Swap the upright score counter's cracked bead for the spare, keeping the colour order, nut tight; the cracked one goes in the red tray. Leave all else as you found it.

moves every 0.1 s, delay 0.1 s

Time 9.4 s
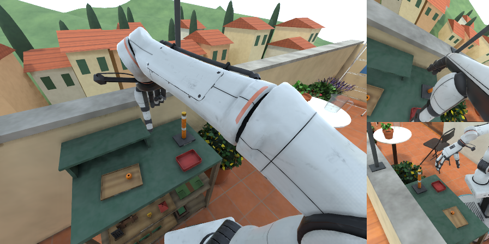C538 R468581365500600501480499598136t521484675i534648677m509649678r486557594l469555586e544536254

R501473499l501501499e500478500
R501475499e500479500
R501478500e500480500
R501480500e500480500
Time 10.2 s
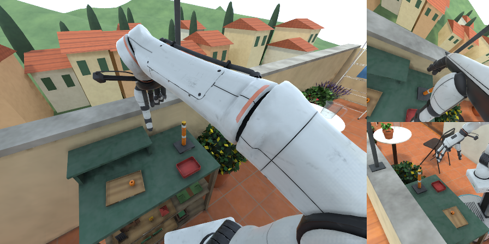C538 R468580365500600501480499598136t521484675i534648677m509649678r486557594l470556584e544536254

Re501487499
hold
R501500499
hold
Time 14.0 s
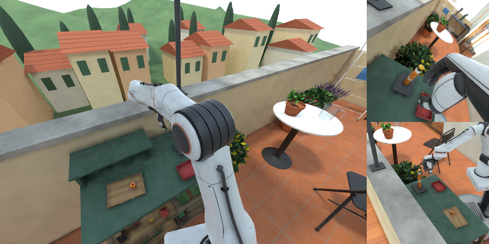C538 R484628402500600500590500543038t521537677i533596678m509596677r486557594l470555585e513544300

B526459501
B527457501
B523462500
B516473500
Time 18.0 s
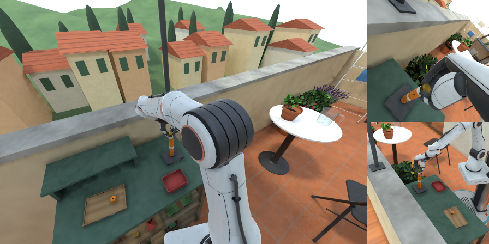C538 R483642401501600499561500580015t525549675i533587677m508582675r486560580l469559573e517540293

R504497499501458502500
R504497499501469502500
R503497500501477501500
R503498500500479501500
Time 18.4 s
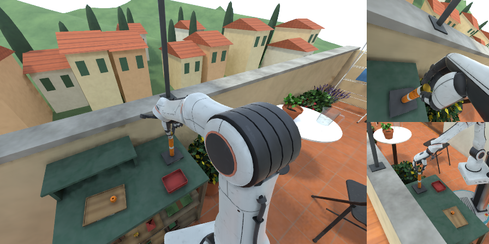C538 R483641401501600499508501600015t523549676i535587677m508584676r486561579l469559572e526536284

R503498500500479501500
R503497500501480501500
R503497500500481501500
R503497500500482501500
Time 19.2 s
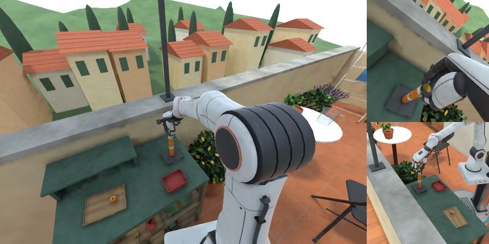C538 R484642401501600500452501588015t522550676i535587678m508585676r486561579l469559572e530536284

R502497501500479501500
R502497501500477501500
R502497501500477501500
R502497501499475501500
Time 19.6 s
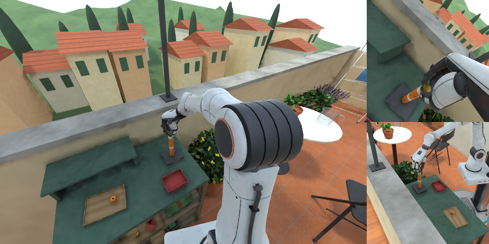C538 R484642401501600500427500568015t522550676i535587678m508585676r486561579l469559572e530537289

R501497501499469501500
R501497501499464501500
R501497501500459501500
R501497501499456501500
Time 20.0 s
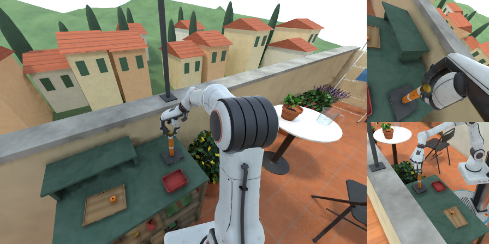C538 R484642402501600501404500526015t521550676i535587677m508585676r486561579l469559572e530541300

R500497501499453500500
R500497500499452500500t500530487i496482493m500487494
R500497500498454500500
R500497500498470500500
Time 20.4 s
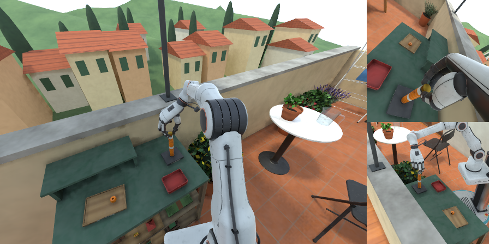C538 R484642402500600502409500458015t520550675i535586677m508585676r486561579l469559572e528552318

R500497500498488499500
Rt502530488
hold
Rt502526490i496485495m500489495
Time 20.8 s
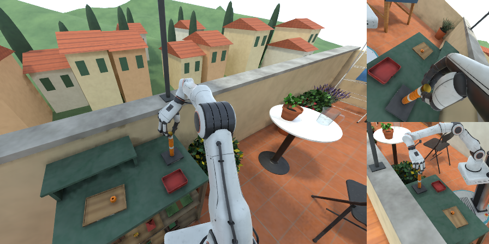C538 R484642402500600500419500441015t520550675i534586677m508585676r486561579l469559572e525559326

R501497499500501500500t501511497i498494498m500495498
R501497499500503500500t500499500i501500500m500501500
Rt500499500i501501500
Rt500499500i500501500m500501500
R501498499501500500500t500499500i499502500m500502500
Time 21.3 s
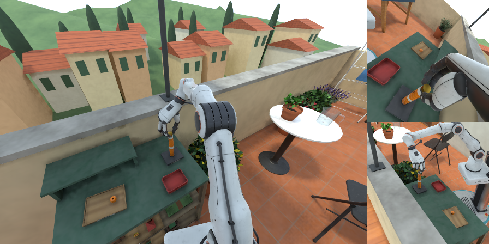C538 R484641402500600499417500444019t520547676i535588678m508587677r486561579l469559572e525559326

R501498499501501500500t500496500i499504500m500504500r500500501l500500501
R501498499500515500500t501491500i499507500m501508500r500499502l500500504
R501499498500534500500i499507500m501508501r500497508l500499505
R501498498501545500500i500503500m501503501r500498505l501498505
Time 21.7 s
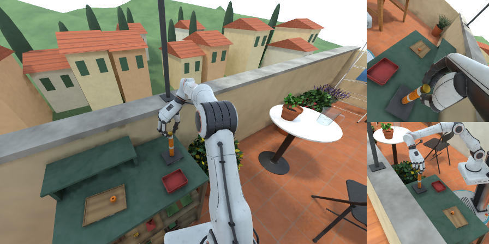C538 R484641402501600499413500451028t520543676i534593678m508592677r486561581l468559574e526557323

R502498498501549500500t501499501r500496506l502496506
R502498498501548501500r500497505l502497505
R501498497502543501500i500499500l501498504
R501498497503540500500r500500503l500500503
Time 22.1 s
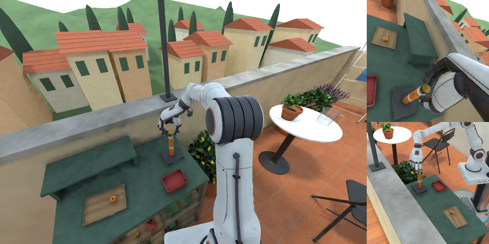C538 R484641402501600498402501518036t521538677i534596678m509595678r486556589l470555581e530544306

R500499498502536499500r500501502
R500499498502529499500r500501502
R500499498502523499500r500501502
R501498498502522499500
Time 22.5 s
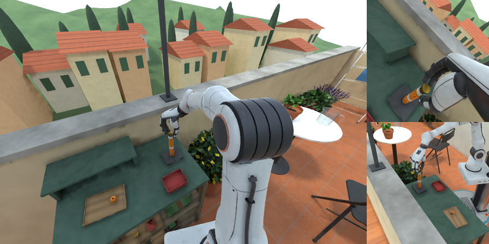C538 R483641402500600498425501566036t521538677i534595678m509595678r486556592l470555584e530538291

R501499498501522499500
R500499498501521500500
R500499499501519499500
R500499499501518499500
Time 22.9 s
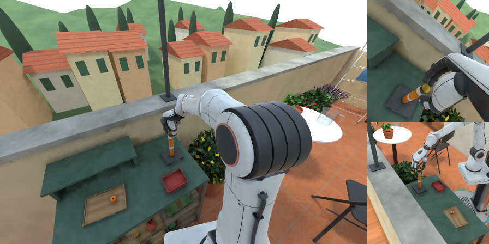C538 R484641401499600499450501587036t521538677i534595678m509595678r486557594l470555584e530536285

R500500499501518499500
R500500499501518499500
R500499499500517499500
R500499498500519499500
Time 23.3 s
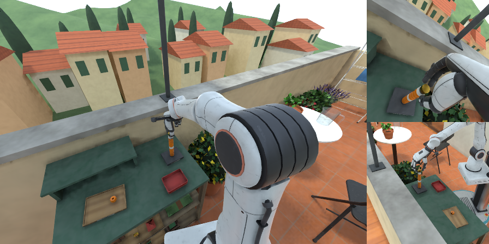C538 R483641402499600500476500597036t521538677i534595678m509595678r486557594l470555584e529535282

R500500499500521499500
R500500499500522498500
R501499500500522498500
R500499500500525499500
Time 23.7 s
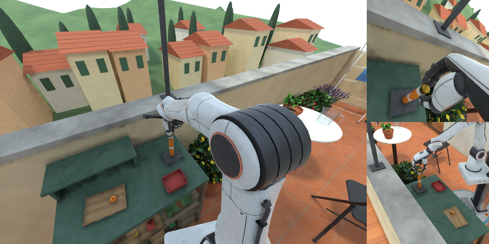C538 R483640401499600499506501600036t521538677i534595678m509595678r486557594l470555584e527536282

R500500499500535499500
R500500500500545498500
R500500500500548498500
R499500500499548498500
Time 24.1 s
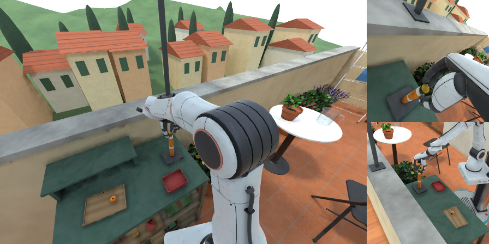C538 R483640402498600500555501584036t521538677i534595678m509595678r486557594l470555584e521538289

R499500500499549498500
R500501500499549498500
R500501500498547499500
R501501500498546499500
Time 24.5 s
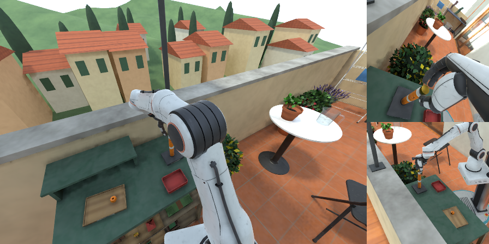C538 R483640402499600502597500525036t521538677i534595678m509595678r486557594l470555584e508548305

R501501500498545499500t500505499i500497500m500496500
R501501500499541500500t500511499i500491500m500490500
R501501500499538500500t500511500i500489500m500489500
R501501499499530500500t500502500i499500500m500500499
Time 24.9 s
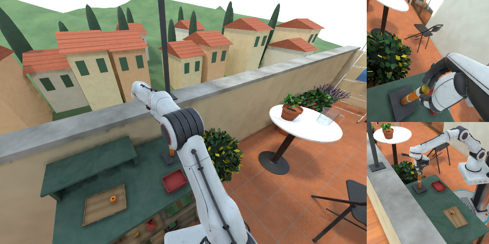C538 R483639402500600501592500460027t521543676i534592678m509591678r486557594l470555584e502563321

R502502500499515501500t501506498i499501499m500501498r500501497l501501498
Rt502511496i499498498m499497497r500500496l501501496
R502500499t502512496r500500496
Rt502512497i499495499m500495499r500500496l501501496
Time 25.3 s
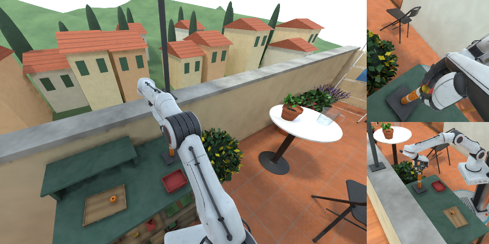C538 R483640402500600501577500437021t521546676i533589677m509588676r486557591l470556582e502570328

Rt501512497r500500496l501501497
R502499498500493500500i499495499r500500496l500501497
R502500498500478500500r499501496l500500497
R502500498500466500500r499501496l500501497
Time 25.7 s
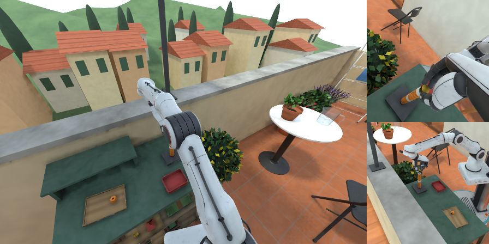C538 R483640402500600500580500440019t521547676i533588677m509587676r486557586l470557578e502569327

R502499498500460500500i499495499r500501496l500501497
R502499498500456500500
R502499498501454500500r500502498l500501498
R503499498501452500500
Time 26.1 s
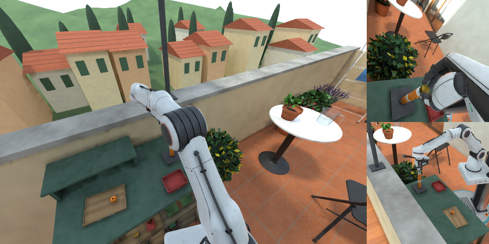C538 R483640402500600499600500493019t521547676i533588677m509587676r486558582l469558574e504556314

R503499498501451501500
R503500498501450501500t501513496r499502498l500500499
R503500499501451501500
R503500499501452501500
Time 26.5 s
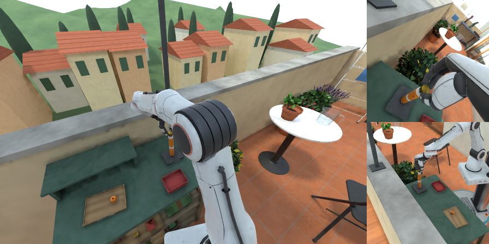C538 R483640402500600499579501562019t521546676i533588677m509586676r486560580l469559573e514542297

R503500498501452501500
R503500498501459501500
R502500499501470502500
R502500499501477502500
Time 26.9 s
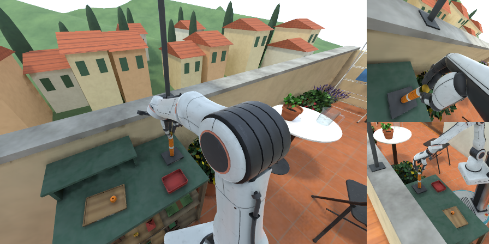C538 R483640401501600499522501598019t522547676i533589678m509587676r485561579l469559572e525536285

R502500499501479501500
R502500499501478501500
R502500500500479501500
R502500500500481501500
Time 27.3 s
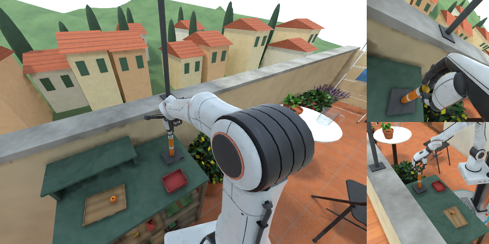C538 R483640401501600500487500599019t521547676i533589678m509587677r485561579l469559572e529535282

R502499500500482501500
R502499500500482501500
R502500500500482501500t500511497i499494498
R502500500500481501500
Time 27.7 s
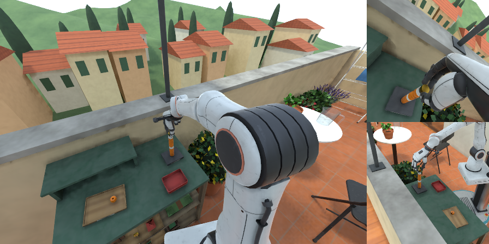C538 R483640401501600500460500592019t521547676i533589678m509587677r485561579l469559572e530536283

R501499500500479501500
R501499500499477501500
R501499500499477501500
R501499500500477501500
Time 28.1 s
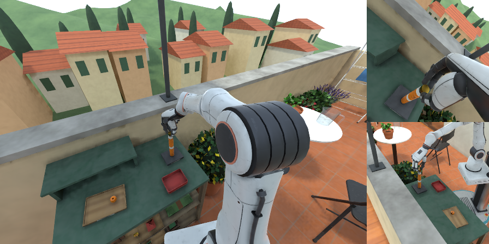C538 R483640402501600500434501575019t521547676i533589677m509587677r485561579l469559572e530537287

R501499500500473501500
R501499500499467501500
R501499500499462501500
R501499500499458501500
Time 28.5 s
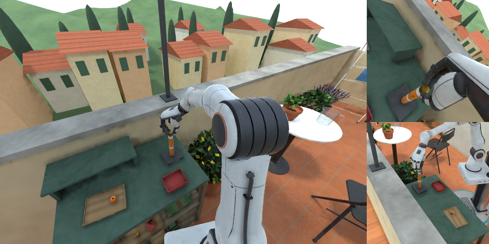C538 R484640402501600501409501542019t521547676i533589677m509587677r485561579l469559572e530540297

R500499500499454501500
R500499500498452501500
R500499500498452500500
R500499500498459500500i499493498m500495498
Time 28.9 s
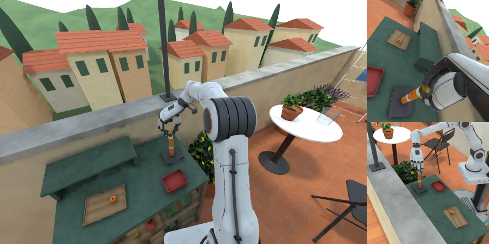C538 R484640402500600502403501477019t521547676i533589677m509587677r485561579l469559572e529549315

R500499500498477500500
hold
R500499499498499499500
hold
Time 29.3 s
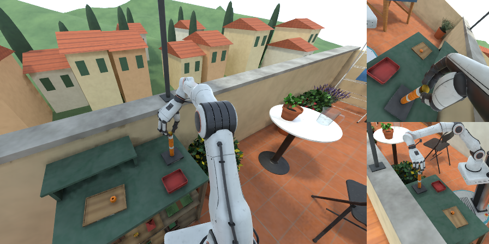C538 R483640402499600501419500442019t521547676i533588677m509587677r485561579l469559572e525558325

hold
R501499498500501500500t500508498i499496499m500497499
R501499499500503500500t500502500i500499500m500499500
R501499499t500499500i500501500m500501500
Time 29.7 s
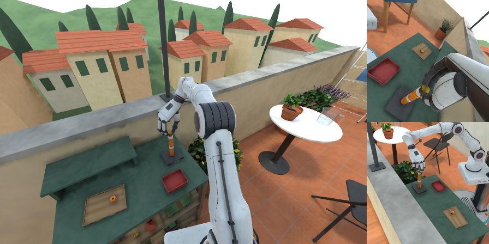C538 R483640402500600500418500442019t520547676i533588677m509587677r485561579l469559572e525559326

Rt500499500i500502500m500502500
Rt501498500i500502500m500502500
R501499499500503500500t501498500i500503500m500503500
R501499499500519500500t501494500i500504500m500505500r500499502l500499502
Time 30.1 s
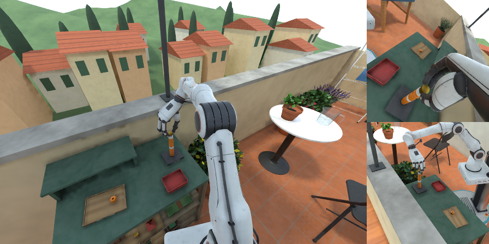C538 R483640402500600500417500444024t520545676i534591678m509590677r485561579l469559572e525558325

R501499498501537500500r501495505l502496504
R502498498501546500500t500495500m500503501r500497509l501499506
R502498498501548500500r500499505l501499504
R501498498502546500500r500500503l500501506
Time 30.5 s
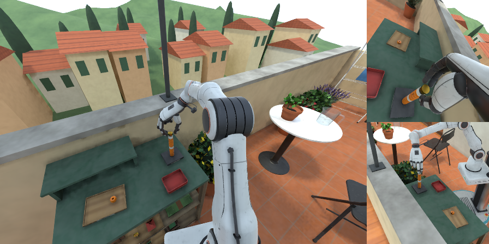C538 R483640402501600498400501496034t521539676i534594678m509594677r486557586l469557577e529549314

R501498498502542500500i500501500r500500503
R501498498503539500500
R501499498503533500500r500500503l500500502
R501498497502527500500r500500503
